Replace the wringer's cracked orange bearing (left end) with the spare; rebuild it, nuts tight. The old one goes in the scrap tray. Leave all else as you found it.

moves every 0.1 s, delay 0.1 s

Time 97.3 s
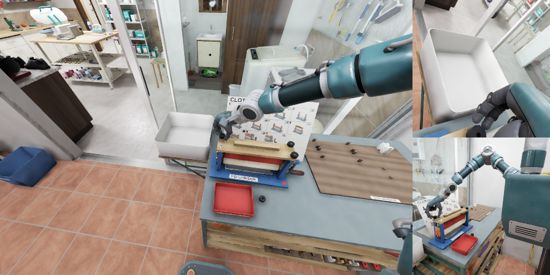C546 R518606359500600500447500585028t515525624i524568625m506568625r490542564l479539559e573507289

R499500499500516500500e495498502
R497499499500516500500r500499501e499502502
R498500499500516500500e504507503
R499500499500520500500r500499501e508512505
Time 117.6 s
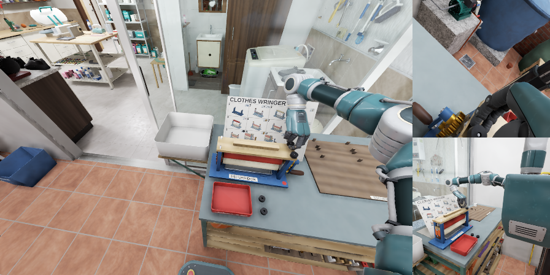C546 R587607347500600501503501400017t514531624i524562626m506562624r490543556l478541551e591544294

hold
hold
R499499499500507500500t502514496i498490497m500494498
R499499499500514500500t501504499i499497499m500498499
R499499499499524500500t500499500i500501500m500501500
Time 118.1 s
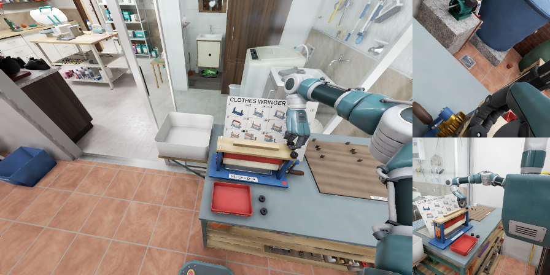C546 R587607348500600501498501400017t514530624i524562626m506563625r490543556l478541551e592545294

R499499499499534500500t501499500i500501500m500501500e503506497
R498499499500545500500t501498500i500502500m500501500
R498499499500553501500t501498500i500502500m500502500
R498498498500556501500t501497500i500503500m500502499e528505476
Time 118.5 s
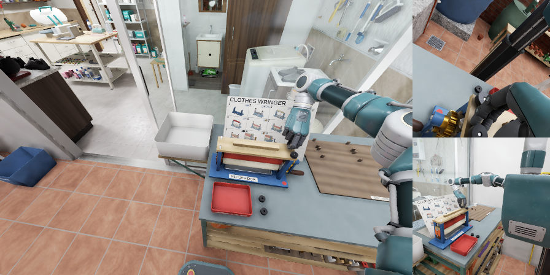C546 R587607347501600501449501414022t514528624i524565626m507566625r490543556l478541551e597547290

R499498498500557501500i500503500
R498497499500557501500t500499500m500501499e534498460
R498498498500558502500
R498497499500557502500i500501499m500499500r500499501l500499501e530494454
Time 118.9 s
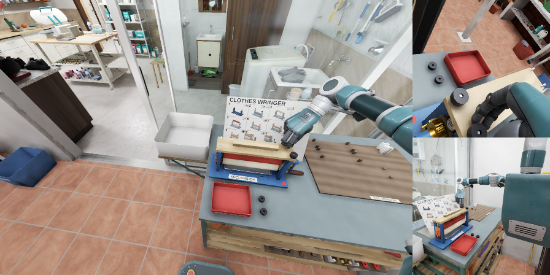C546 R587607347502600501403502476027t514526624i525568626m507568624r490543556l478541551e610547274

R498497499500557502500
R498498499500555502500
R498499498500553502500m500500501r500500503l501499502e516493460
R498498499500547501500t501499500i499500500m500501500r500499504l501499505
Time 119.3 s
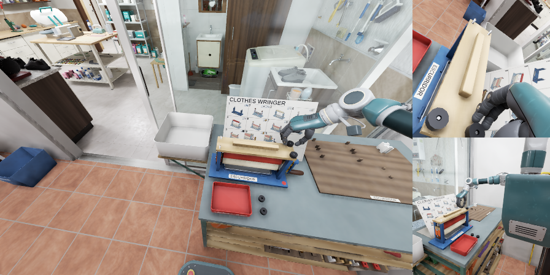C546 R587607348501600500415501552027t514526624i525569625m507567624r490542557l478540552e619544257

R497498499500541501500m500501500r500499503
R497499499501537501500m500501500r500500502
R498500499501536501500r500500502l500500502e503496488
R498499498500535500500l500500502e502504495
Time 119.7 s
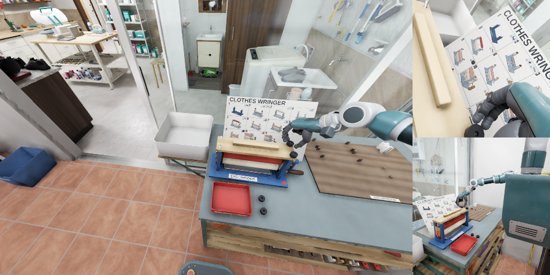C546 R586607348500600501457499590028t515525624i524569625m507568625r490541561l479539556e621540250

R498500499499534500500r500500502e502510499
R498500499500536500500r500500502l500500502e501512503
R499500500500541500500e499511510
R499499500500546500500r500500502
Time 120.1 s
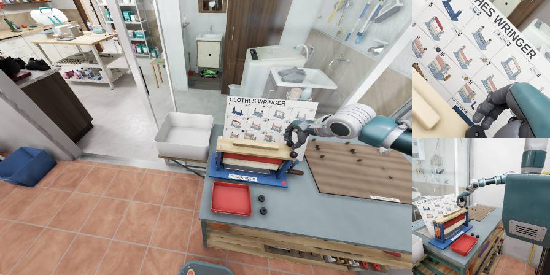C546 R586607347500600500507500600028t515525624i524569625m507568625r490541563l478539559e621544251

R498499500500551500500e488495532
R498499500500554500500r500499501
R498500500500556500500r500499501e478490544
R499500499499557500500
